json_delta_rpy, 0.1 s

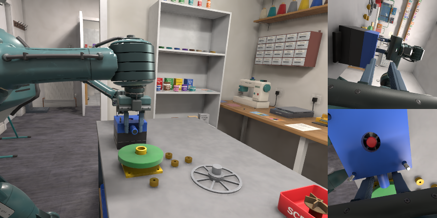R 451 -59 83, -1 -1 -100, 99 -16 0, 39. L 479 127 124, -15 -99 1, 1 0 100, 30. Base. Camera 203 -714 323, 48 85 -22, 88 -48 6

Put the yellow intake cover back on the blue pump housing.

{"right": {"position": {"x": 0.3, "y": 0.0, "z": 3.7}}}
